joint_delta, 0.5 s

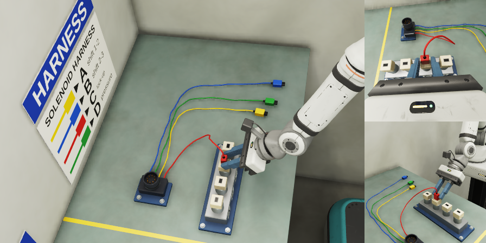R joints -18 25 127 43 -25 -25, 617 113 107, 75 -6 -65, -8 -100 0, 27. Torso joints 527. Camera 504 786 1210, 18 -57 -80, -98 -16 -12

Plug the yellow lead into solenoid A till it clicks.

R501488509502511494507
